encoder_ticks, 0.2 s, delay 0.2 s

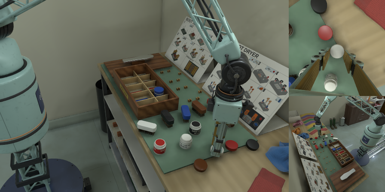R joints 37 59 86 0 35 1, 744 -529 845, 0 0 -100, -61 -79 0, 48. Torso joints 222. Base. Camera 229 -1028 1525, 32 76 -56, 92 -39 0
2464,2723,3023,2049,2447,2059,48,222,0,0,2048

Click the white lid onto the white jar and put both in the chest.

2462,2656,3098,2049,2440,2062,39,222,0,0,2048
